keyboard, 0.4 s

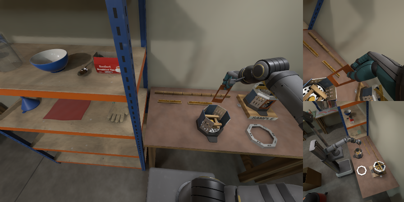R 353 383 444, 1 100 10, 7 -10 99, 0, tips 13 34 104, 18 45 105, 3 44 105. Base. Camera 667, 0 73 68, 100 0 0

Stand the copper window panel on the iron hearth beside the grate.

> a2 f10 s88
